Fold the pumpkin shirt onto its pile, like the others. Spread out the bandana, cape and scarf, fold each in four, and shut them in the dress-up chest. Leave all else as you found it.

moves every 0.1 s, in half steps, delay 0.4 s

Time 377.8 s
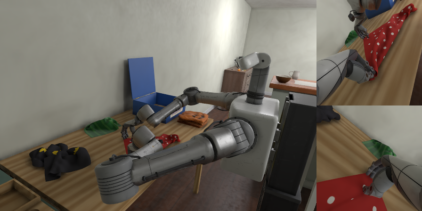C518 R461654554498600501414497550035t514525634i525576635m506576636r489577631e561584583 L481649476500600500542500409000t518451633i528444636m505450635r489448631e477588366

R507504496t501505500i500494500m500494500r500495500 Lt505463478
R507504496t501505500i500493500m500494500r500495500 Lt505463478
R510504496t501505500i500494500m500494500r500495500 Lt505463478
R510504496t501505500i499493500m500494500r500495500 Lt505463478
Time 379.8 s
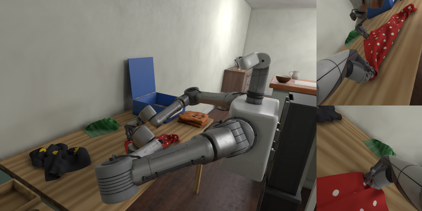C518 R464654552498600501413497550000t518549633i526554636m507548633r489551632e562584584 L481648476500600500542500409000t518451633i528444636m505450635r489448631e477588366

R503494500t505537478 Lt505463478
R503488500t505537478 Lt505463478
R503482500t505536478m498491494 Lt505463478
R503480500t505536478 Lt505463478
R504480501t505536478 Lt505463478
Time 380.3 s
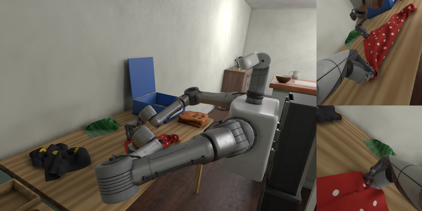C518 R464654552498600501414497550000t518550633i526554636m507548634r489551632e562584584 L481649476500600500542500409000t518451633i528444636m505450635r489448631e477588366

R506482500t505536478 Lt505463478
R504482499t505536478 Lt505463478
R501482499t499495501i499500499m500508502r500504500 Lt505463478
R503486500 Lt505463478
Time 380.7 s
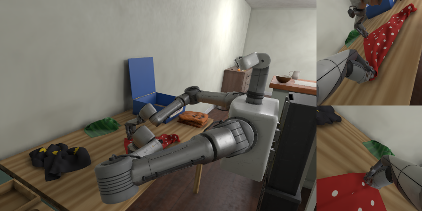C518 R464651552497600501414497550000t519550633i526555636m507547633r489551632e563583585 L481648476500600500542500409000t518451633i528444636m505450635r489448631e477588366

Rt500504499i498495498m500504501 Lt505463478
Rt505525488i495482492m499496498 Lt505463478
Rt503517492i496486494m499499499 Lt505463478
Rt501504498i498493497m500502501 Lt505463478
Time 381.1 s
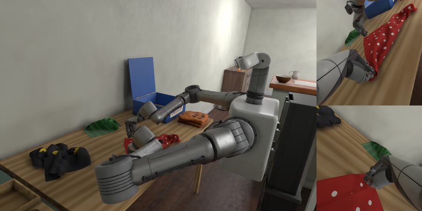C518 R464647552497600501414497550000t518549633i526556636m506549633r489553631e563581585 L481648476500600500542500409000t518451633i528444636m505450635r489448631e477588366

Rt499496500i499497499m501504502 Lt505463478
R501498499t499495500i499498499m500505502r500501500 Lt505463478
R501498499500504500500t497486502i501508501m500515503r500511501 Lt505463478
R500500497500510500500t495473502i502521501m500527503r500519501 Lt505463478
